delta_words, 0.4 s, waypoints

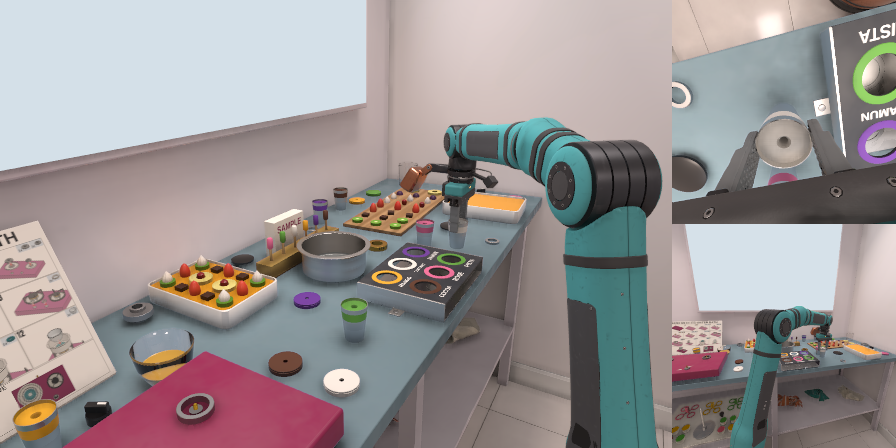R 319 432 1193, 0 100 0, -54 0 -84, 51. Base. Camera 524, -1 33 94, 100 2 0

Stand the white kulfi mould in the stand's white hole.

R left 118 up 69 near 102 tipaway 0 close 10
